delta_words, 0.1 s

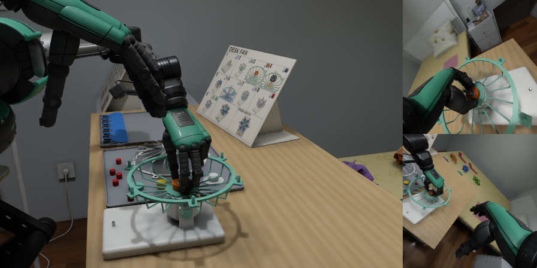R -114 120 410, 0 100 0, 92 0 40, 96, tips 15 -12 123, 21 106 124, 4 106 125, -13 107 122, -28 104 102. L -41 333 652, -1 100 1, -52 -1 86, 29, tips 16 -24 124, 24 -68 125, 6 -69 125, -10 -43 56, -22 -42 51. Base. Camera 442, 0 34 94, 100 1 0

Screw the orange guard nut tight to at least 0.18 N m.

R right 0t500500500i500500500r500500500 L up 1 tipnear 1 cw 14 close 15t501471490i498515496m500514495r500500500l500500500 B500500500
